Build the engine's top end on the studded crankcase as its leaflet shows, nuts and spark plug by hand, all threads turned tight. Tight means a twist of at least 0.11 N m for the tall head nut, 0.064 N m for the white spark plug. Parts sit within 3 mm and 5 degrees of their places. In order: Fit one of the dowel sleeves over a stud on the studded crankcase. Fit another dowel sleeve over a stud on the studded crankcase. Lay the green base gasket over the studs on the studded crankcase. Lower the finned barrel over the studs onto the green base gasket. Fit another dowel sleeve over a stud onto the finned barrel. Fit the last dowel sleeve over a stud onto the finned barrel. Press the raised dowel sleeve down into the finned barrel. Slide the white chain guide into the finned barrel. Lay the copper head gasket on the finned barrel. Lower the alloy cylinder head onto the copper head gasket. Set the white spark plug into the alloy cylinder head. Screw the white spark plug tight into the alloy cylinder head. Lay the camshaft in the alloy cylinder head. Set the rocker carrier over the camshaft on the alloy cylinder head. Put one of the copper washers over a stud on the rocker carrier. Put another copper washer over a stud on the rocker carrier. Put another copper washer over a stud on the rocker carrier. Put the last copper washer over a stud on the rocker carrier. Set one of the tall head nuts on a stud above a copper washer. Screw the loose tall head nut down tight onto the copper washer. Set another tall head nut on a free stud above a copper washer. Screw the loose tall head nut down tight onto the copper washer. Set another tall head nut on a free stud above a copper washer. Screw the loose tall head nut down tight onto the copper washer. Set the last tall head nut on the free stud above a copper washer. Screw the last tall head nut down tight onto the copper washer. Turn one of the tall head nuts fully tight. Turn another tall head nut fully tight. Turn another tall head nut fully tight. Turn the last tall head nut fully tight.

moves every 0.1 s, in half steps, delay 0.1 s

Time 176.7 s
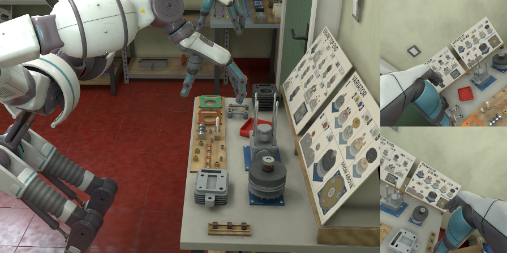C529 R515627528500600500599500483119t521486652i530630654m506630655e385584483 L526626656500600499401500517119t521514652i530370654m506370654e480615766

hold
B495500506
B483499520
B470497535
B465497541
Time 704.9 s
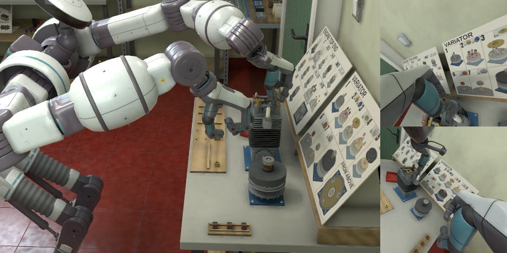C529 R524649507499600500596501529009t524537633i526579635m509554593e396627470 L569660584505600502415505448003t521459653i524428655m509444586e491614672

Lt497488498i505510497
Lt497488498i504511497
Lt498487497i502511497
Lt500487498i502511497
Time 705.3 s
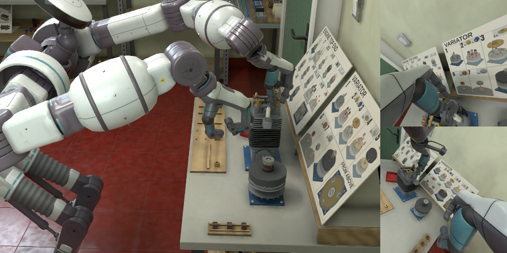C529 R524649507499600500596501529009t524537633i526579635m509554593e396627470 L569660584504600502415505448000t515457654i531431655m509444586e491614672

Lt501487498
Lt496497500i503501500
Lt495499499i504498500
Lt497501499i504497500
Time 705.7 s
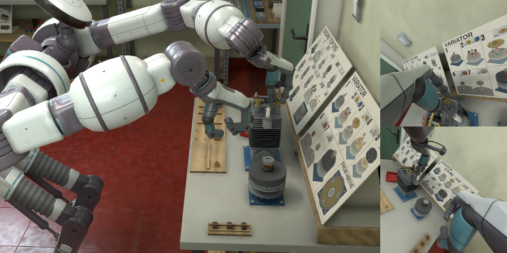C529 R524649507499600500596501529009t524537633i526579635m509554593e396627470 L569660584504600502415505448000t509454654i535434655m509444586e491614672

Lt502504499i500494500
Lt509508500i493492500
L500500500t513508500i487492500
Lt512504500i488496500
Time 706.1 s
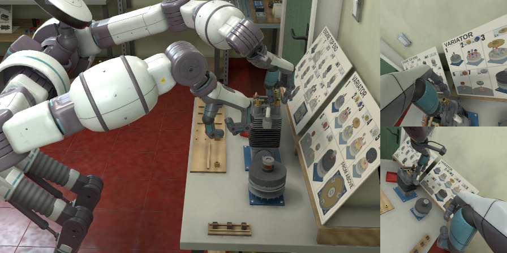C529 R524649507499600500596501529009t524537633i526579635m509554593e396627470 L569660584504600502415505448004t513459653i533427655m509444586e491615672

Lt508498500i493502500
Lt504493499i499508499
Lt502489498i501511498
Lt499490498i501510498
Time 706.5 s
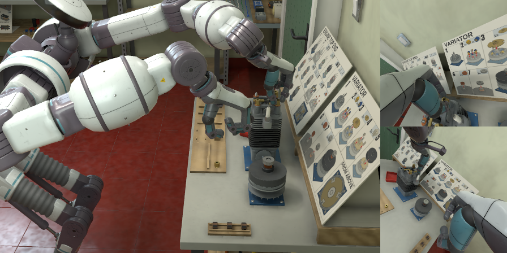C529 R524649507499600500596501529009t524537633i526579635m509554593e396627470 L569660584504600502415505448004t523460653i524427655m509444586e491615672

hold
Li502509498
Lt499490498i503509497
Lt498490498
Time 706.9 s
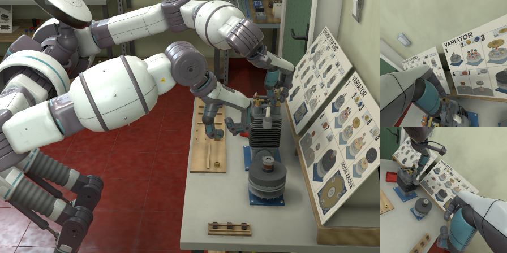C529 R524649507499600500596501529009t524537633i526579635m509554593e396627470 L569660584504600502415505448002t521459653i525428656m509444586e491615672

Li503509497
Lt499489497
Lt499489497i502510497
Li502510497
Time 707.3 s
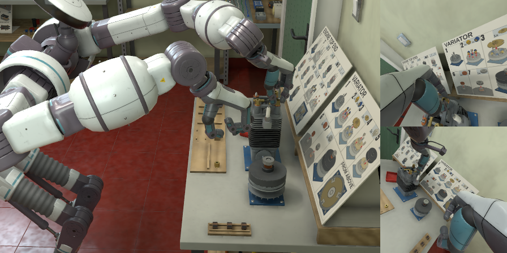C529 R524649507499600500596501529009t524537633i526579635m509554593e396627470 L569660584504600502415505448001t518458653i528429655m509444586e491615672

Lt498499500i502501500
Lt497501500i503497500
Lt497502500i503496500
Lt499502500i500496500
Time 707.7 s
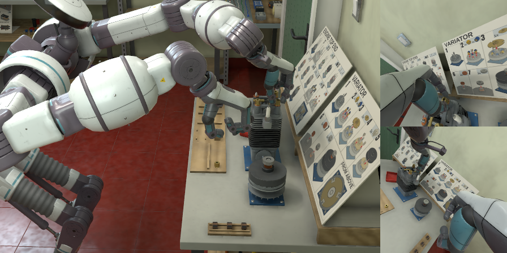C529 R524649507499600500596501529009t524537633i526579635m509554593e396627470 L569660584504600502415505448004t515460653i531427655m509444586e491615672

Lt503503500i497497500
Lt506503500i493498500
Lt507502500i493498500
Lt505499499i496501499
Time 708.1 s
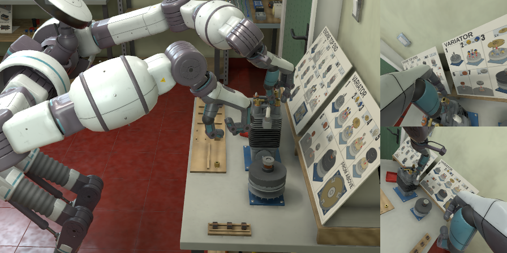C529 R524649507499600500596501529009t524537633i526579635m509554593e396627470 L569660584504600502415505448008t519462653i527424655m509444586e491615672

Lt503494499i499506499
Lt502489498i501510498
Lt501488498i501511498
Lt499490498
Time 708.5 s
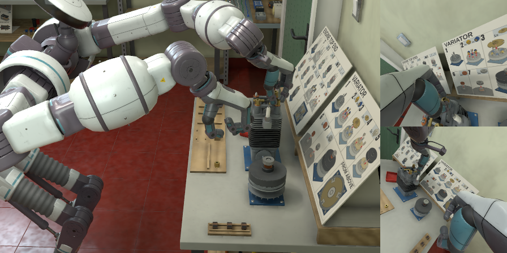C529 R524649507499600500596501529009t524537633i526579635m509554593e396627470 L569660584504600502415505448003t522459653i524428655m509444586e491615672

hold
hold
Li502509497
Lt499490497
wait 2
Li502509498
hold
Lt500493498i502505498
Lt498500499i501499499
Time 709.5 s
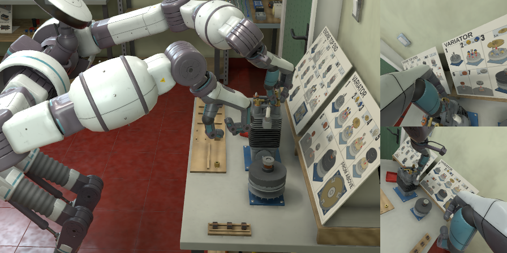C529 R524649507499600500596501529009t524537633i526579635m509554593e396627470 L569660584504600502415505448003t521459653i526429656m509444586e491615672

Lt498503500i501495500
hold
Lt500502500i500497500
Lt501501500i498499500
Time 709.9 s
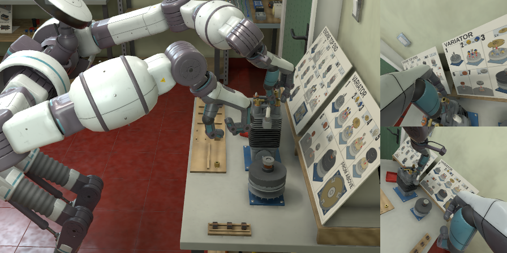C529 R524649507499600500596501529009t524537633i526579635m509554593e396627470 L569660584504600502415505448008t520462653i527424655m509444586e491615672

Lt502501500i498499500
Lt500499500i501500500
Lt500499500i499499500m500501504
Lt501499500i498498500m500501506
Lt501500500m500501506
L500492500t501502500i498497500
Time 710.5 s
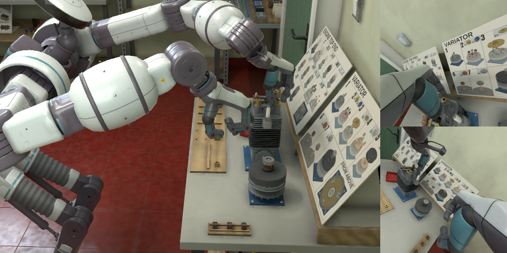C529 R524649507499600500596501529009t524537633i526579635m509554593e396627470 L569660584504600502415505448008t521462653i525423655m509445590e491615672

L500474500
L500460500
L498454500t500501500
L500466500
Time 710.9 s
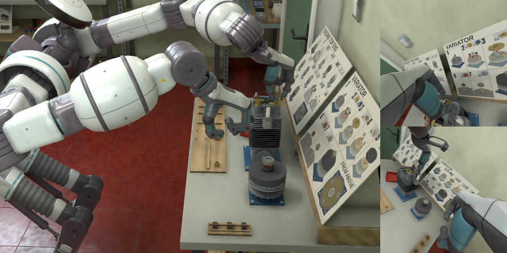C529 R524649507499600500596501529009t524537633i526579635m509554593e396627470 L569655584504600502415505448011t521464653i523420655m509446593e491613671

L500484500
hold
hold
hold
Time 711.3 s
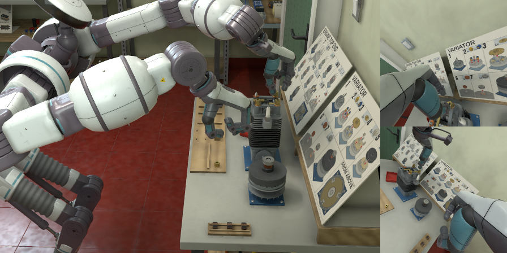C529 R524649507499600500596501529009t524537633i526579635m509554593e396627470 L569651584504600502415505448011t521464653i523420655m509446593e490611671

R498500482 L487476498500510500500
R497500464 L471454498500520500500e492466530
R496498458 L459446498500530500500
R497498464 L451454498500536500500
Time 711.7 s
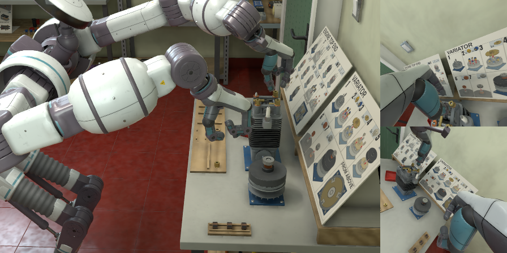C529 R524649502499600500596501529009t524537633i526579635m509554593e395628470 L566645584505600502410505456011t521464653i523420655m509446593e489606676

R500500480 L453464497500536500500
R503500493 L453476497500538502500
L448486496500538502500
R500500500 L444494497498538502500e501500555
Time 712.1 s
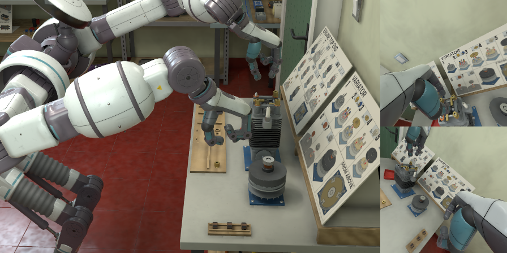C529 R524649499499600500596500529009t524537633i526579635m509554593e394628469 L555638583506600501402506483011t521464653i523420655m509446593e489603688

L446506497498538502500e503508555
L448518496498538502500e506516550
L453530497498538502500e508524549
L457536499498538502500
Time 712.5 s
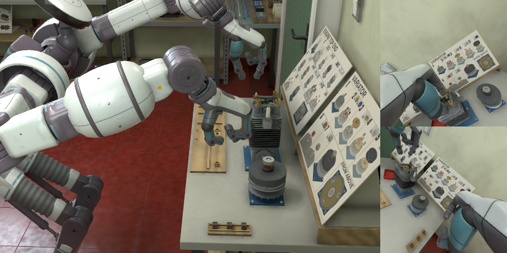C529 R524648499500600500596500529009t524537633i526579635m509554593e394628469 L544638582506600499400506508011t521464653i523420655m509446593e489605696

L463542497500538502500
L467548499500538502500
L473552497498538502500
L477554498498538502500e510546537
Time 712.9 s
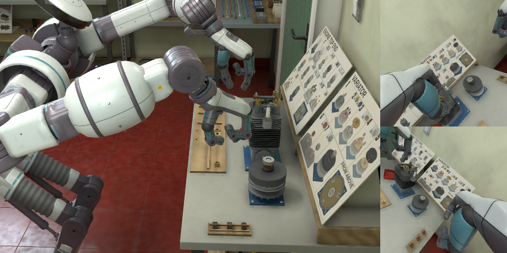C529 R524649499499600500596501529009t524537633i526579635m509554593e394628469 L536647581506600498407506536011t521464653i523420655m509446593e491612706

L479556498498538502500
L484556499498538502500
L486558501498538502500
L488560500500538502500e506552529
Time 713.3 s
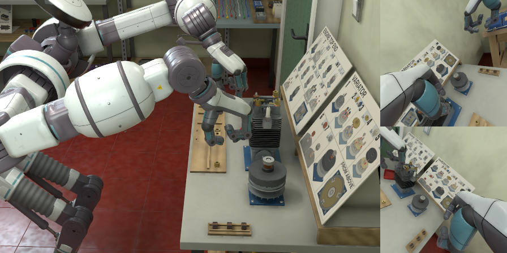C529 R524649499499600500596500529009t524537633i526579635m509554593e394628469 L530660581504600496423506563011t521464653i523420655m509446593e494625714

L490560500500538502500e506550519
L492558500498538500500e506554517
L494558499498538500500e504556520
L492560500498538502500e504556511
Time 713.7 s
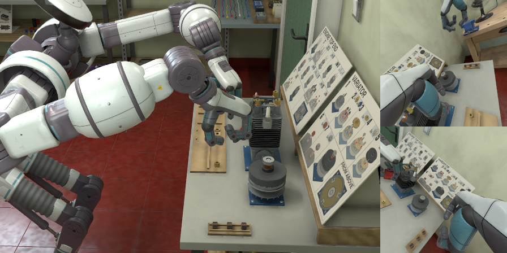C529 R524648498499600500596500529009t524537633i526579635m509554593e394628469 L528671581503600495441506581011t521464653i523420655m509446593e494633718

L494560499500538502500e504558509
L496558501500538500500e503556505
L496560501500538502500e502554502
L498558500498538502500e503552493
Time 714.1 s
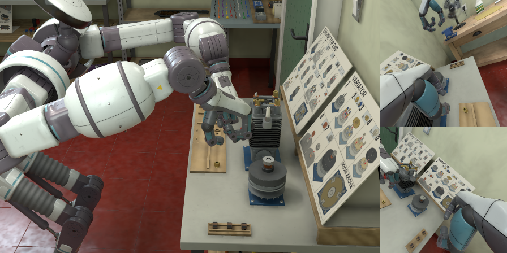C529 R524649499499600500596501529009t524537633i526579635m509554593e394628469 L526684581502600495466506594011t521464653i523420655m509446593e495645719

L498562500500538500500
L498566498500536500500
L498566498500530502500
L500560500500522502500
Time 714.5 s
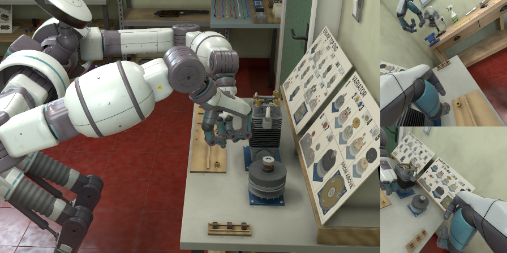C529 R524649499499600500596501529009t524537633i526579635m509554593e394628469 L526699581500600494496506600011t521464653i523420655m509446593e496660717

L500534500500512500500
L500510500500504500500
hold
hold
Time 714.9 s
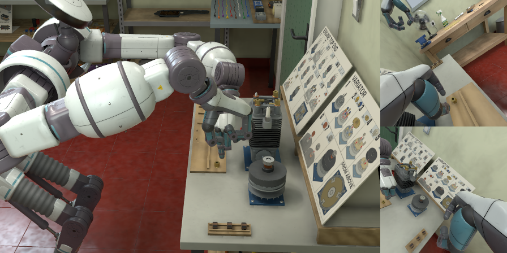C529 R524649499499600500596501529009t524537633i526579635m509554593e394628469 L526705581499600494504506600011t521464653i523420655m509446593e496664716

L495508497500486500500e500490508
L491516496500472500500e498484519
L487518495500466500500e497484517
L487516495500466500500e498486513
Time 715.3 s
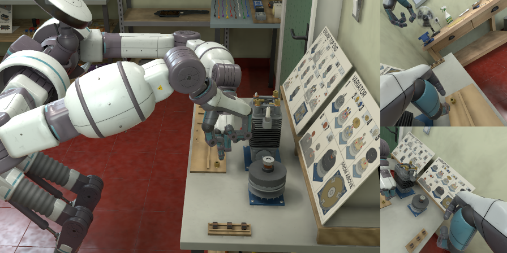C529 R524649499499600500596501529009t524537633i526579635m509554593e394628469 L525707580500600494494506600011t521464653i523420655m509446593e495662718

L489518494500466500500
L491520496500470498500
L493526497500482498500
L496532501
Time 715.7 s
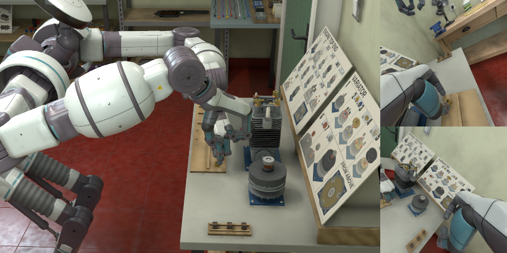C529 R524649499499600500596501529009t524537633i526579635m509554593e394628469 L522711579501600494470506595011t521464653i523420655m509446593e495660720

L498524500
hold
L500500500500500500500
hold
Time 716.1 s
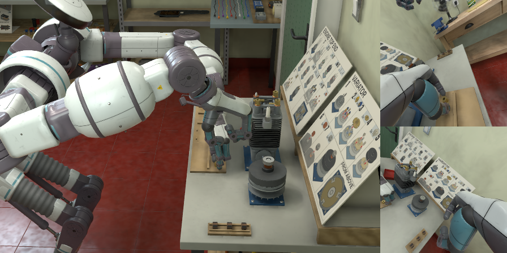C529 R524649499499600500596501529009t524537633i526579635m509554593e394628469 L522715579501600494468506594011t521464653i523420655m509446593e495663720

Lt500499500i500503500
Lt500495500i501506500
Li501506500
Lt500496500i501506500
Lt500496500i501506500
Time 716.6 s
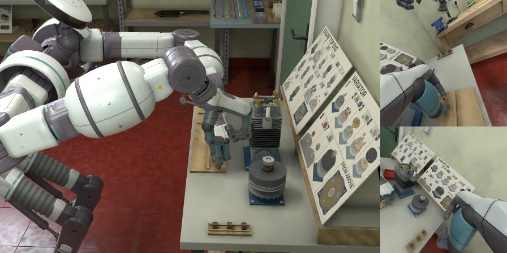C529 R524649499499600500596501529009t524537633i526579635m509554593e394628469 L522715579501600494468506594005t522460653i524425655m509446593e495663720

Lt500498500i500503499m500500499
Lt501494498i501506497m500500497
Lt501490497i502510496m500501496
Lt501489496i502511496m500500496
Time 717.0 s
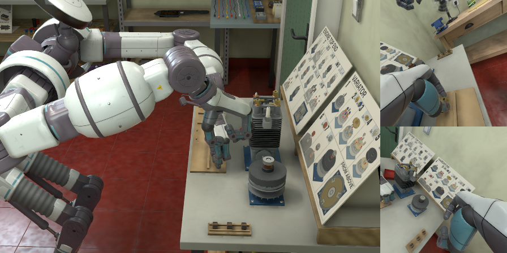C529 R524649499499600500596501529009t524537633i526579635m509554593e394628469 L522715579501600494468506594003t522460653i524427655m509445592e495663720

Lm500500496
Lm500500496
Lm500500496
Lm500500496
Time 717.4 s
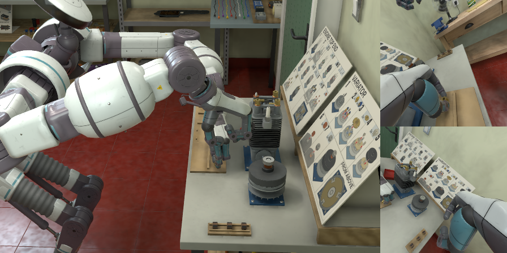C529 R524649499499600500596501529009t524537633i526579635m509554593e394628469 L522715579501600494468506594002t522459652i524428654m509446586e495663720

L500498500
L500484500500498500500m500500496
L500464500500494500500e502474500
L500442500500486500500e502458500
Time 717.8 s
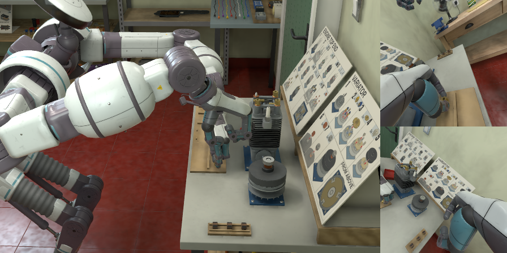C529 R524649499499600500596501529009t524537633i526579635m509554593e394628469 L522713579501600494467506594002t522459652i524428654m509446582e495660720

L500430500500476500500m500499498e502452500
L502430500500470500500e503454493
L502436502500466500500e502456491
L504438501500464500500e502454489
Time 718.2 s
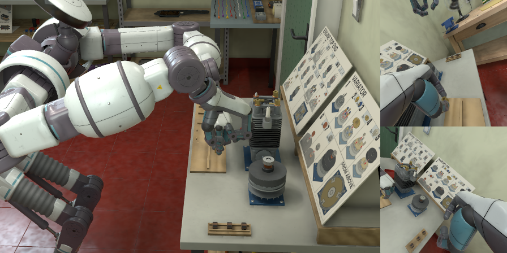C529 R524649499499600500596501529009t524537633i526579635m509554593e394628469 L522700579502600494453506588002t522459652i524428654m509445579e495653719

L502438502500462500500e502452487
L505436503502462500500
L505436503502464500500
L507440503502464500500
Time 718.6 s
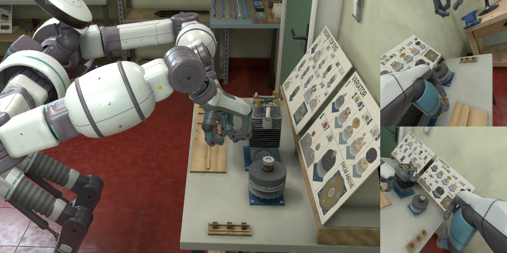C529 R524649499499600500596501529009t524537633i526579635m509554593e394628469 L523687580503600495430505571002t522459652i524428654m509445579e496643717

L509440504502464498500
L511440506502464498500e497448476
L512440508500464500500e495444476
L514440509500464500500
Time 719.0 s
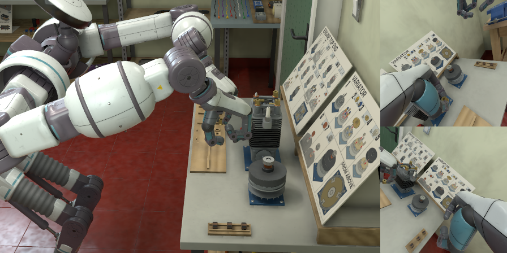C529 R524649499499600500596501529009t524537633i526579635m509554593e394628469 L525674581504600496414505550002t522459652i524428654m509445579e496633712

L514442509502464500500
L518440511502464500500
L519444513502464500500
L524446516502464500500e491452473
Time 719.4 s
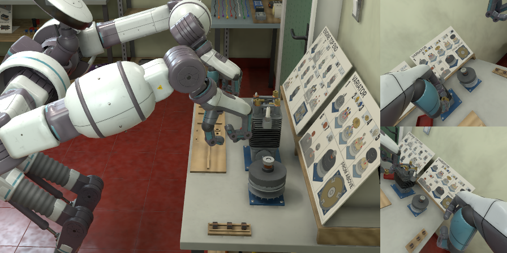C529 R524649499499600500596501529009t524537633i526579635m509554593e394629469 L529659584504600497402505521002t522458652i524428654m509445579e494621705

L528450519502464500500
L535454523502462500500
L538466525502462500500
L542470528502464500500
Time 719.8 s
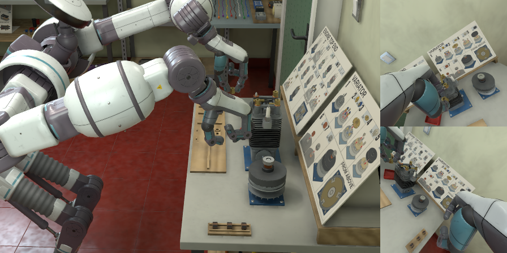C529 R524648499499600500596501529009t524537633i526579635m509554593e394628469 L535650587504600498400504497002t522458652i524428654m509445579e493615701

L545478530502464500500
L547492531502464500500e496486480
L547508531502464500500e491476486
L547526531502466500500e491476486
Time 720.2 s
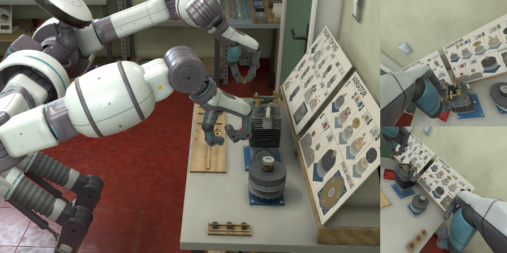C529 R524649499499600500596501529009t524537633i526579635m509554593e394628469 L544645594504600500405504470002t522458652i524428654m509445579e492611697

L545538530502468498500e499494484
L533544522502478498500e506512489
L521540512500486500500
L509524506
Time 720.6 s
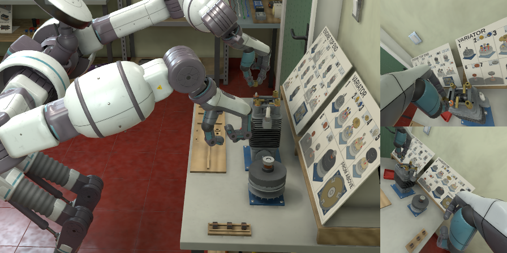C529 R524648499499600500596500529009t524537633i526579635m509554593e394628469 L553653600504600502414505450002t522458652i524428654m509445579e491610695

hold
L498500500502500498500
hold
hold
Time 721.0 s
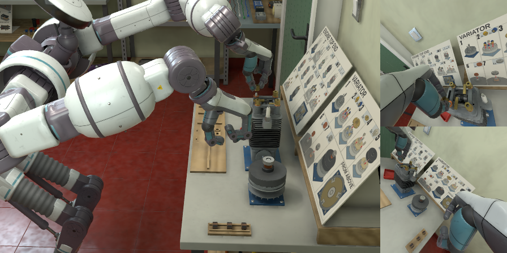C529 R524648499499600500596501529009t524537633i526579635m509554593e394628469 L554656601505600502415505447002t522458652i524428654m509445579e492611694

hold
L502502500
R500500500 L500504500
L500506500498500502500
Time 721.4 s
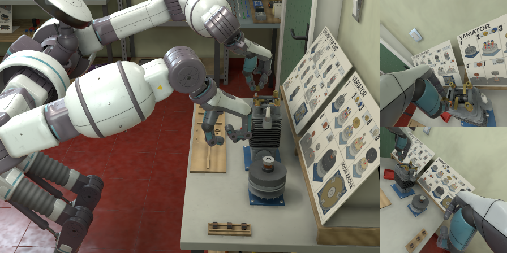C529 R524649499499600500596501529009t524537633i526579635m509554593e394628469 L555656601505600502415505447002t522458652i524428654m509445579e492611694

L502508500
L502508500
L500508498
L500506498
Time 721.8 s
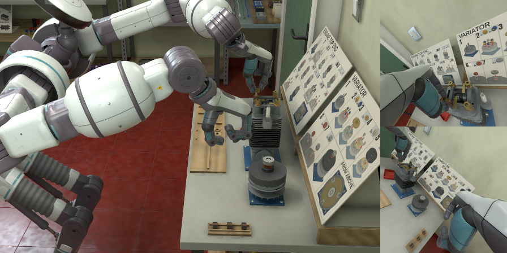C529 R524649499499600500596501529009t524537633i526579635m509554593e394628469 L555658601504600502415504447002t522458652i524428654m509445579e492613694

L500508500
L500508502
L500508502
hold
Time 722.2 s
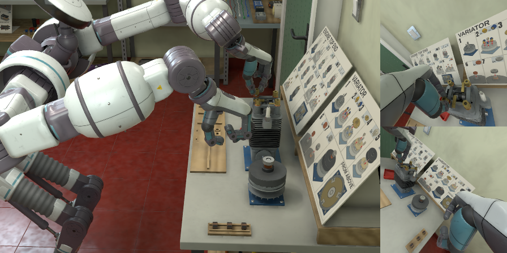C529 R524649499499600500596501529009t524537633i526579635m509554593e394628469 L555659601504600502415504447002t522459652i524428654m509445579e493614694

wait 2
Lt501493498i501507498m500500501
Lt500501500i501499500m500500502
Lt499505500i500495500m500500503
Lt500504500m500500503
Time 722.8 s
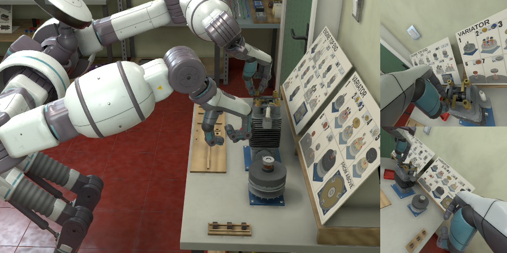C529 R524649499499600500596501529009t524537633i526579635m509554593e394628469 L555660601504600502415504447006t522462653i525427654m509445581e493614695

Lm500500503
Lt501501500i499499500m500500503
hold
Lt501498500i499502500m500500502
Lt501493499i500507499
